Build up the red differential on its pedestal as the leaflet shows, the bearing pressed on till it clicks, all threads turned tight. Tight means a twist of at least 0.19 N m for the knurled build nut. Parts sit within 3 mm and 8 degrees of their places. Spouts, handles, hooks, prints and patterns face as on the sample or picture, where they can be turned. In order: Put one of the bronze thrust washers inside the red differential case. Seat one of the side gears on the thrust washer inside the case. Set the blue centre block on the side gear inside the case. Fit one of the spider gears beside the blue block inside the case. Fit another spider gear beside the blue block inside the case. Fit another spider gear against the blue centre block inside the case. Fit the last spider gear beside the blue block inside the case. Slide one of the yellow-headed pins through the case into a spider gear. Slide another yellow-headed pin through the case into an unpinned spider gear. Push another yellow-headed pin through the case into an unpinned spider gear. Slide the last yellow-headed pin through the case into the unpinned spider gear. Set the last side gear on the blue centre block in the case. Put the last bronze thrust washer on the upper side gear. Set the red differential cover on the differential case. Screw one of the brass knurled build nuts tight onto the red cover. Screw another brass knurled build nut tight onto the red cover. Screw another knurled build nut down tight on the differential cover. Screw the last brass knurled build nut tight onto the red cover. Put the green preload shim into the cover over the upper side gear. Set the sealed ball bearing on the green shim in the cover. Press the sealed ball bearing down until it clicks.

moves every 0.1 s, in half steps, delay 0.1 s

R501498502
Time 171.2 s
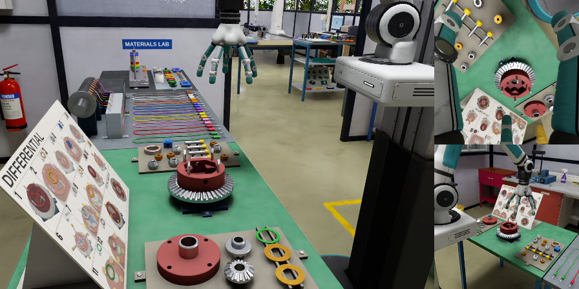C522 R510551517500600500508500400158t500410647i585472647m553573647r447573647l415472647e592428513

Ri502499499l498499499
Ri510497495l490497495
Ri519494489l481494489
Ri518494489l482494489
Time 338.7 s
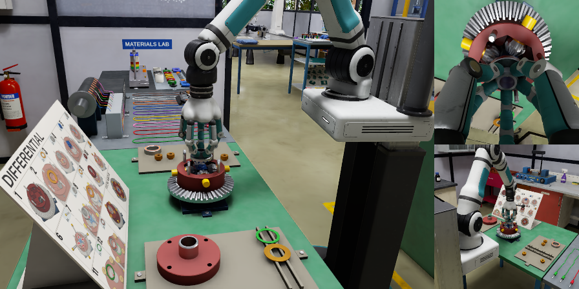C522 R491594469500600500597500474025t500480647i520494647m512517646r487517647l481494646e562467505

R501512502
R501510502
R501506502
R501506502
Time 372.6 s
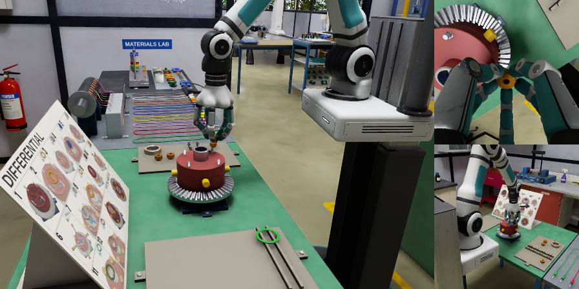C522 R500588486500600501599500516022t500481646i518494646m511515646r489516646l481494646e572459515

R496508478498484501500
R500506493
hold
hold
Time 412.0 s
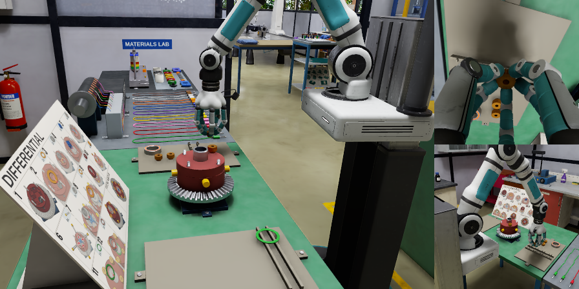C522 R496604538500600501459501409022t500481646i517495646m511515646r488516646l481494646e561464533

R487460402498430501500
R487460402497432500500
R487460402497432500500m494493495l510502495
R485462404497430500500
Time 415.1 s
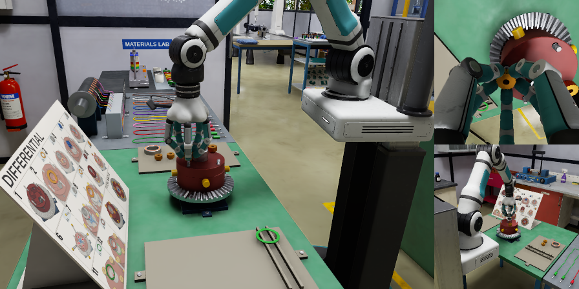C522 R484590457500600500593500536022t500481646i517494646m511515646r489516645l481494646e557471500

R501504502
R501504502
R501506502
R502508503r505494497
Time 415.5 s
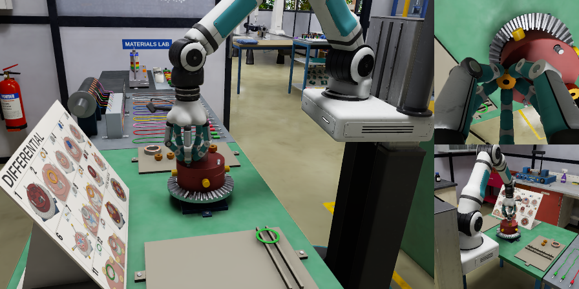C522 R483592457500600500593500536022t500481646i517494646m511515646r489516645l481494646e557472499

R502506503500508500500
R504504502500544500500
R504504502500582500500
R504504502498602501500
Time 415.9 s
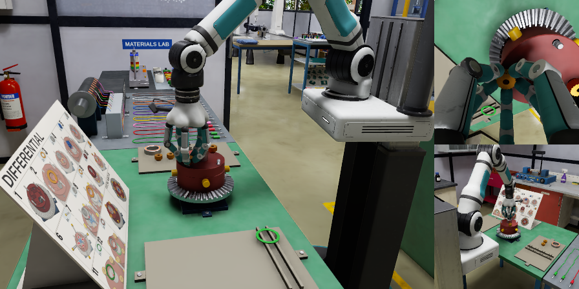C522 R483593457500600500599500516022t500481646i517494646m511515646r488516646l481494646e556472499

R501502502498606501500
R501498502500606500500
R501498502500606500500
R501500502500606500500
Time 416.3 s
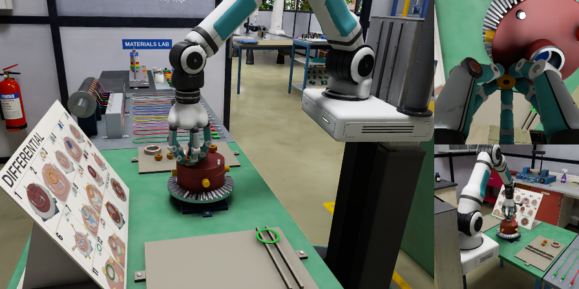C522 R484593457500600500582500442022t500481646i517493646m512515647r489516646l481495646e556472499

R501500502500606500500i495508496m492493495r503491496l510500495
R501502502498606501500
R501502502497606502500
R501498502498606501500
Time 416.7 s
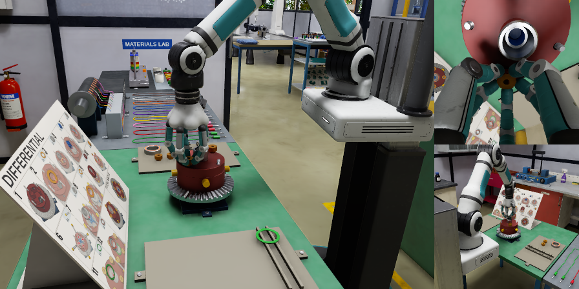C522 R484593457501600501519500402022t500481646i518494646m512515647r489516646l482494646e556473499

R501500502500606500500
R500500503501606502500
R500498503500606503500
R500498503498606501500
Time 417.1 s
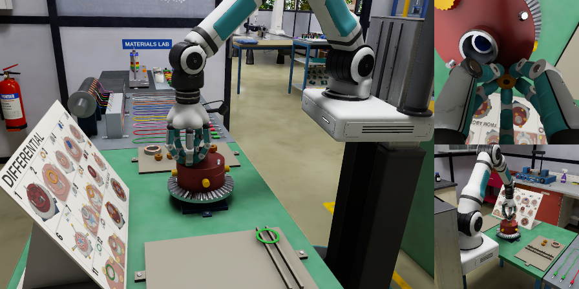C522 R484593457500600500444500417022t500481646i518494646m511515647r489515646l482494646e556473499

R500500503500606500500
R500500503500606500500
R501498504500606500500
R501498504500606500500
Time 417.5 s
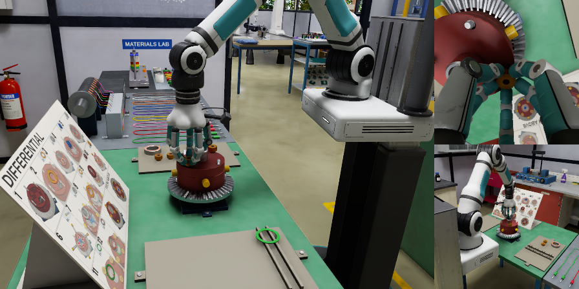C522 R484594457500600500402500480022t500481646i518494646m511515646r488515646l482494646e556473499

R502500503500606500500
R502500503500606500500i493507496r503493496l510494496
R502502503498608501500
R502502503498608504500
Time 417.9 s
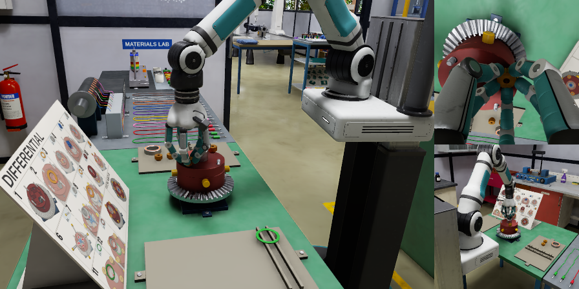C522 R483593457501600501416501554022t500481646i518494646m512515647r489515646l482495646e556473499

R502498503500606503500
R502500503498606501500
R502500503498606501500r505495496l510500496
R504500502500606500500
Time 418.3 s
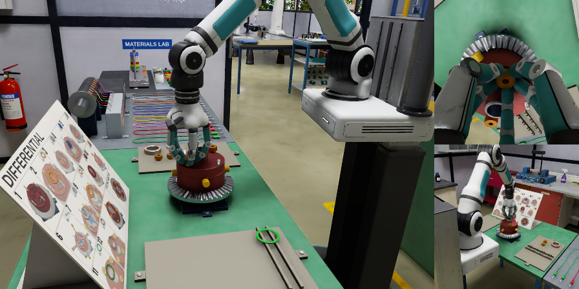C522 R483593457500600500477500597021t500480646i517495646m510515646r493517645l481493646e556473499

R504502502500608500500m495494496r495491498l511500495
R503502500498608501500
R503502500498606504500m496493496r495491498l511500495
R503500500500594503500i494503497r498490497l510502495
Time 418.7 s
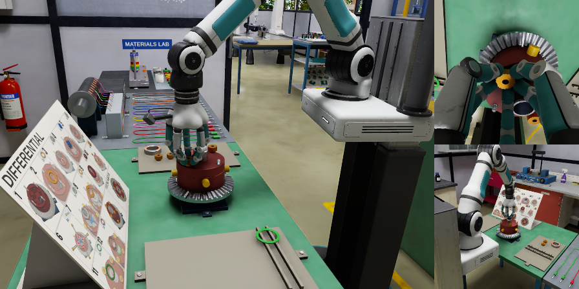C522 R483594457501600500552499585022t500480646i517497646m509516646r490516646l481492646e556473499

R503500500498556501500
Ri494501497m498492496l510503495
hold
Ri494501497m496495497l511503495
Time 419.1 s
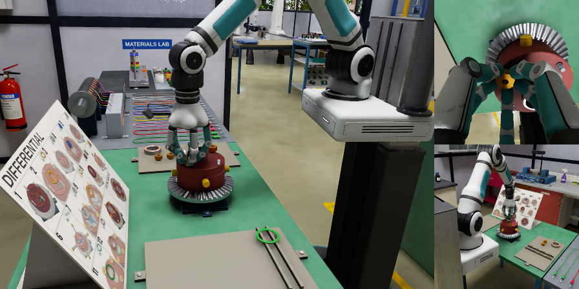C522 R483593457500600500578500563022t500480646i517496646m511513646r489516646l481493647e556473499

R503498500t500504498i496501498m497497498r500494498l507502497
R503494500t500501500i499500500m499499500r500498500l502500500
R503488500t500499500i501500500m500501500r499500500l499500500
R503486500m501500500r499500500
R502484499500486500500t500499499i501500499m501500499r499500499l499500499
R503486500500448500500r499501499
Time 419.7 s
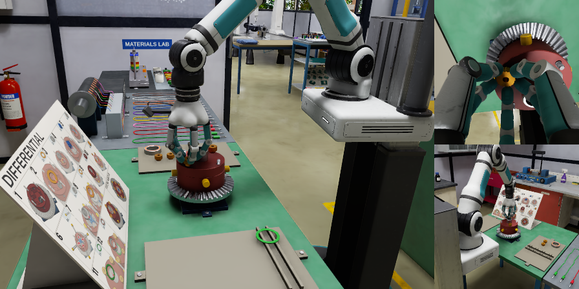C522 R484592457500600500577500563024t500479647i518496646m512515647r489517646l480493647e557472499

R501490502500412500500i502499500m501502500r499501500
R501494502498398501500i502498500m501503500
R501496502498394501500t500500501i500498501m499501501r498501501l500501500
R502498503500394500500t500503501i497500501m498498501r501497501l504502500
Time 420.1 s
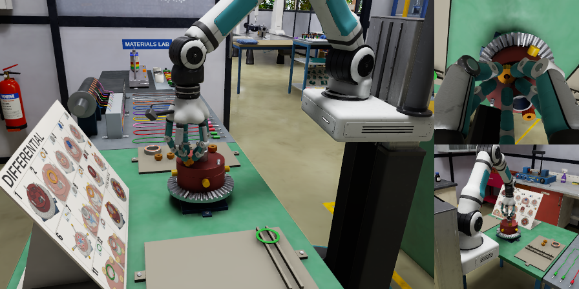C522 R484590457500600500526500597027t500478646i520494646m513516646r488518646l479492646e557471500

R502498503500394500500t500504500
R501498502500394500500t500504500i497501500m498498500r503496500l504502500
R500498503500394500500t500504498i495502497m496495497r503496497l505502497
R501498502500394500500t500501500i499500500m499500500r501499500l501500500
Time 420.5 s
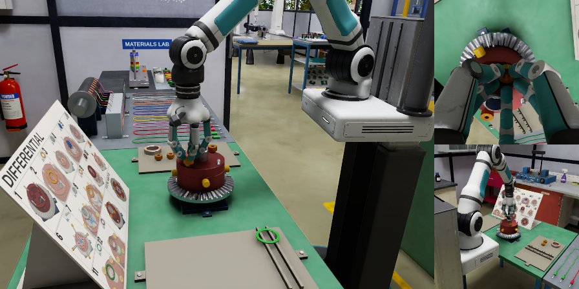C522 R484590457500600500450500587020t500482647i517495647m510514647r489515647l483494646e557471500

R502498503500396500500
R502498503499396498500
R501498502499394498500
R501498502498394501500
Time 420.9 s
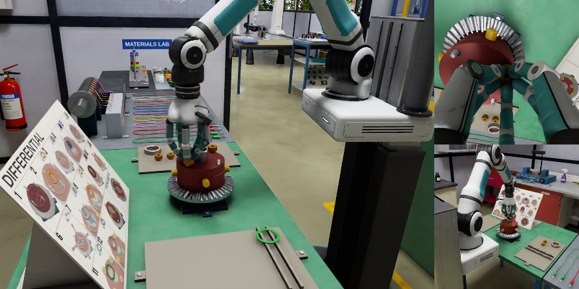C522 R484590457501600500404501528019t500483647i516495647m509514647r490515647l483494646e557471500

R501498502498394501500r500499500
R502498503500394500500
R502500503500394500500
R501498502500394500500
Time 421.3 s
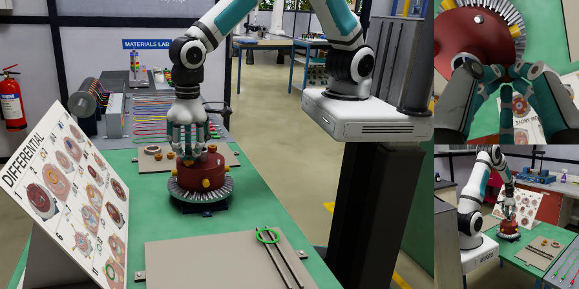C522 R483591457500600500412500452018t500483647i516495647m510514647r490514647l483494647e557471500

R501498502500394500500
R501498502500394500500
R503498500498394501500
R503498500498394501500
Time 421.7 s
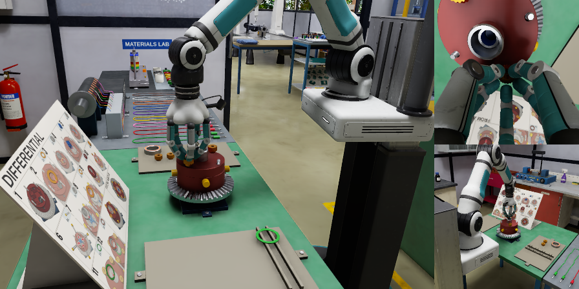C522 R483591457500600500471500404018t500483647i516495647m510514647r490514647l483494647e557472500

R502498503500394500500
R502498503500396500500
R501498502500396500500
R501498502500394500500
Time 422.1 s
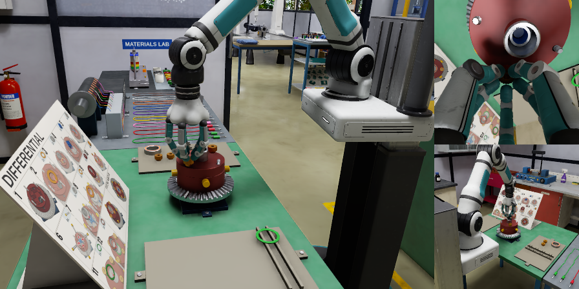C522 R484591457501600500546500411018t500483647i516495647m510514647r490514647l483494647e557472500

R502498503500394500500
R502498503498394501500
R502498503498394501500
R501498502500394500500
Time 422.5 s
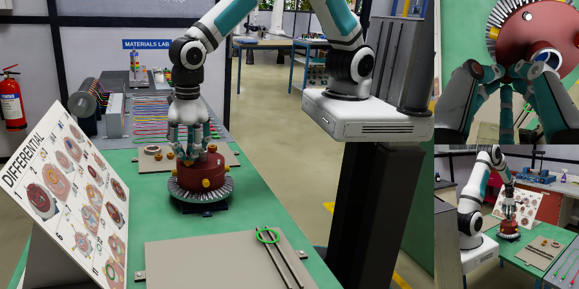C522 R484591457500600500595500469018t500483647i516495647m510514647r490514647l483494647e557472500

R501498502500394500500
R501500502498414501500
R502508503498454501500
R502510503500506500500
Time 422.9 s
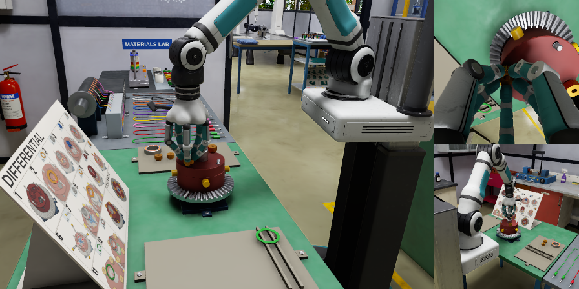C522 R483591457500600500594500535018t500483647i516495647m509514647r490514647l483494647e557472500

R502508503500560500500m501500500
R501508502500594500500r500501500
R501508502500606500500l501501500
R502508503500608500500
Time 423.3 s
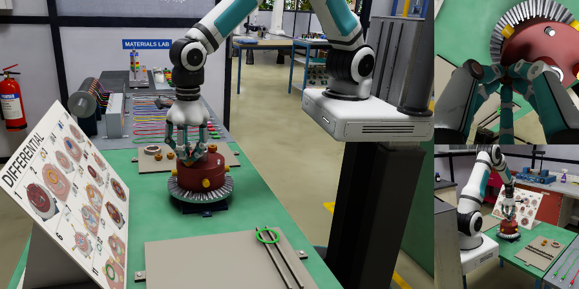C522 R484592457500600500600500491018t500483647i516494647m510513646r490514646l483494647e557472499

R502506503500608500500
R502506503502610499500r499501501
R501508502502610499500i500501499
R501508502500608500500m500501501
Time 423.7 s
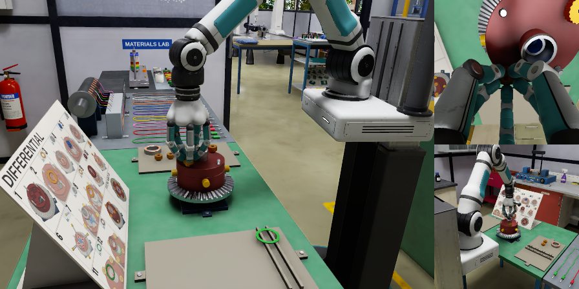C522 R483592457500600500564500423018t500483647i516494647m510513646r490514646l484495647e557472499

R502506503500608500500r499501502
R502506503500608500500
R502506503500608500500i499502500r498501502
R502508503500608500500m499502501
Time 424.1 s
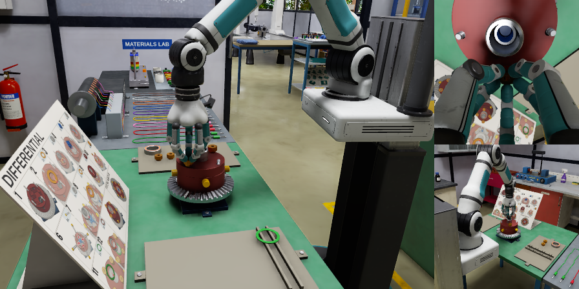C522 R483592457500600499493499400018t500483647i517494646m511513646r491513646l484495647e557472499

R502508503502610499500t500501500
R502508503502610499500
R501508502502608499500r497502502
R502508503500608500500
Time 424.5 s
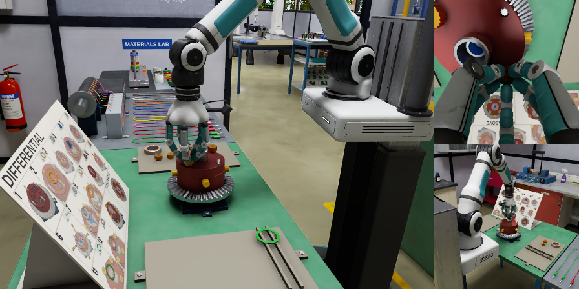C522 R483592457500600500425500434017t500483647i517494647m510513647r491513646l484494647e557472499

R502508503500608500500i499502500m500503501r497503502l500501500
R502508503500608500500m500503501
R501508502499608498500
R502508503499608498500
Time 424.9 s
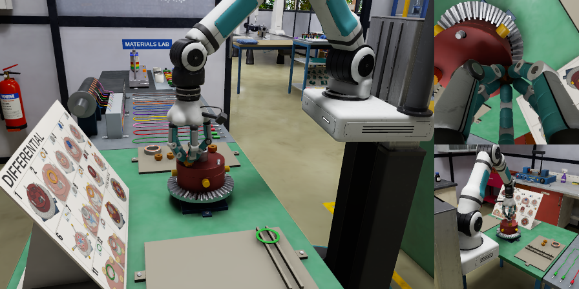C522 R484592457500600500400500506018t500483647i516495647m510514647r490513646l483494647e557472499

R502508503502610499500r498504502
R502508503502610499500m500499500
R502508503500608500500
R501508504500608500500
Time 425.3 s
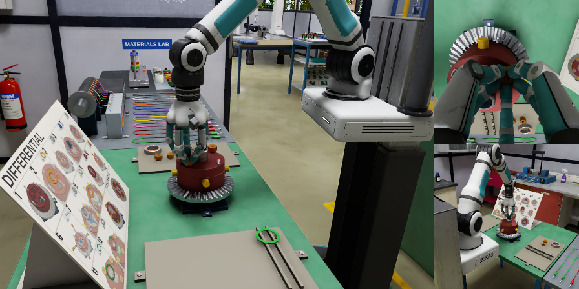C522 R484592457500600500433500574019t500483647i516495647m510515647r490514647l483495647e557472499

R501506504500608500500m500498499
R502508503500608500500i500502500
R502508503500608500500t500500499l501501499
R502508503500610500500i501502500
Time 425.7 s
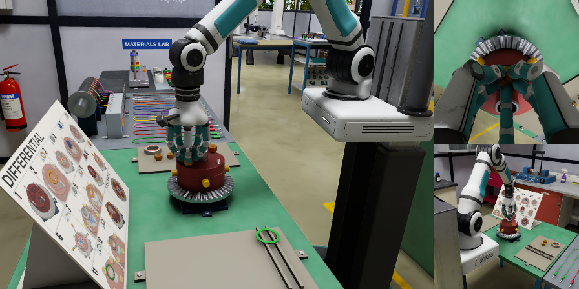C522 R483592457500600500504500600018t500483647i516495647m510515647r490514647l483495647e556472499

R502508503500610500500l501500499
R502506503500608500500
R502506503500582500500t500500501i501501500m500498499r498503502
R502506503500540500500
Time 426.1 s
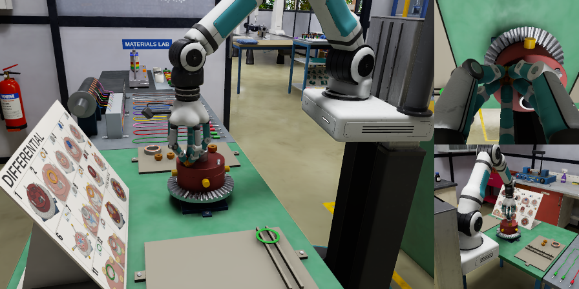C522 R483592457500600500572500570019t500483646i516495647m510515647r490514647l483495646e556472499

hold
Rm500498499
hold
R502502503l501499500
R502494503
R502490503500474500500
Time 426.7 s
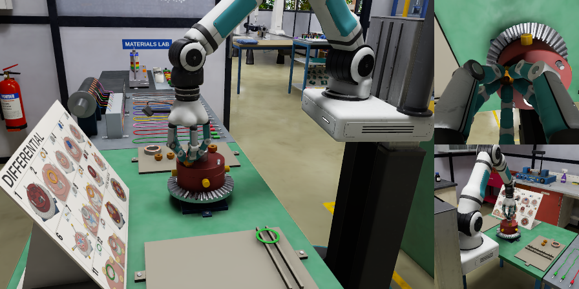C522 R483592457501600500578500563018t500483647i516496646m510513646r490515647l484495646e556472499

R502492503498434501500i500499500m500500501r499501501
R502494503498406501500m500501501r501498499
R502496503500396500500
R501498502500394500500l499500500
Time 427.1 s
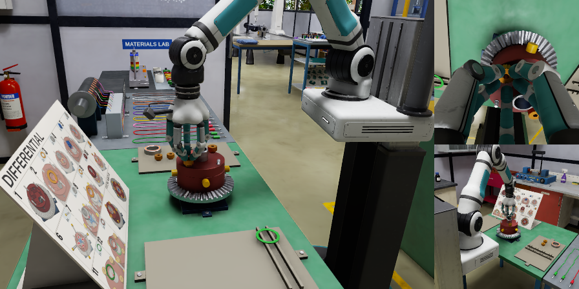C522 R483591457500600500538500593020t500483647i516495646m511513647r489516648l484494646e557471500

R503500500500394500500
R501498502498394501500r501499499
R501498502498394501500
R502498503500394500500
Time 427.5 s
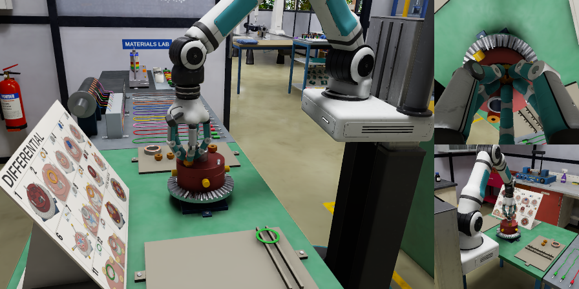C522 R483591457500600500462500592019t500483647i516495646m510513647r490514647l483494646e557471500

R502500503500394500500
R501498502500394500500
R501498502500394500500
R501498502500394500500
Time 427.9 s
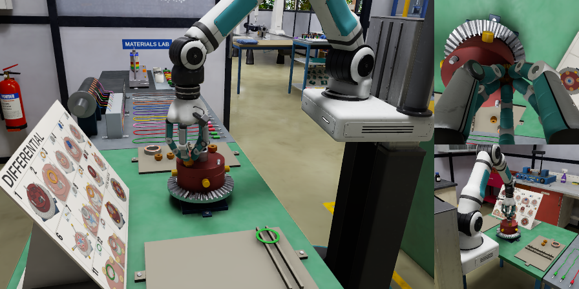C522 R483591457500600500408500539018t500483647i516495646m510513647r490514647l483494646e557471500

R502498503500394500500
R502498503500394500500
R501498502500394500500
R501498502500394500500
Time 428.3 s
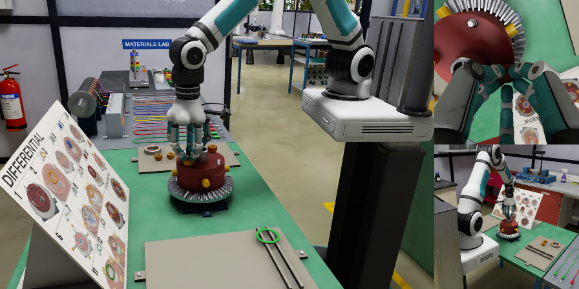C522 R483591457500600500407500463018t500483647i516495646m510513647r490514647l483494646e557471500

R503498500500394500500
R504498502500394500500
R502498503500394500500
R501498502500396500500
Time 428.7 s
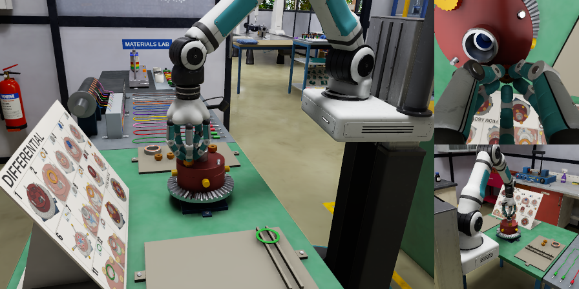C522 R484591457500600500460500408018t500483647i516495646m510513647r490514647l483494646e557471500

R501498502500396500500
R501498502500394500500
R502498503500394500500
R502498503500394500500
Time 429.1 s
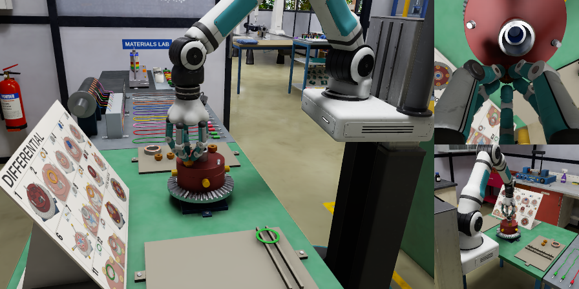C522 R483591457500600500535500406018t500483647i516495646m510513647r490514647l483494646e557472499

R501498502497394500500
R501498502497394500500
R501498502500394500500
R502498503501394502500
